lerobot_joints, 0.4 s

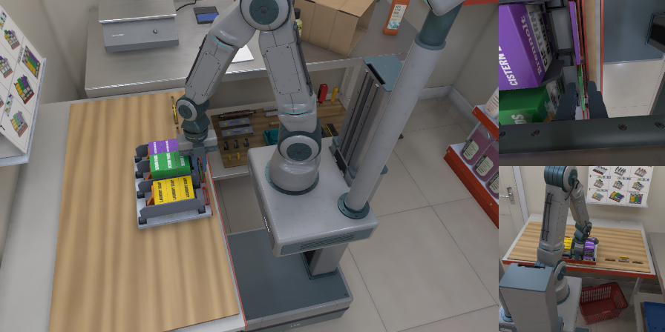R joints 20 12 -3 144 18 28 50, 330 -78 59, 0 15 -99, -100 -1 0, 15. Torso joints 531. Base. Camera 379 640 918, -18 -62 -77, -97 23 4
{"j1.pos": 19.7, "j2.pos": 12.1, "j3.pos": -2.9, "j4.pos": 144.2, "j5.pos": 18.2, "j6.pos": 28.3, "j7.pos": 50.3, "grip.pos": 13, "t1.pos": 530.9, "forward.pos": 0.0, "left.pos": 0.0, "turn_left.pos": 0.0}

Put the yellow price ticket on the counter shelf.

{"j1.pos": 19.1, "j2.pos": 10.0, "j3.pos": -3.5, "j4.pos": 143.9, "j5.pos": 16.9, "j6.pos": 30.5, "j7.pos": 51.8, "grip.pos": 13, "t1.pos": 531.0, "forward.pos": 0.0, "left.pos": 0.1, "turn_left.pos": 0.0}
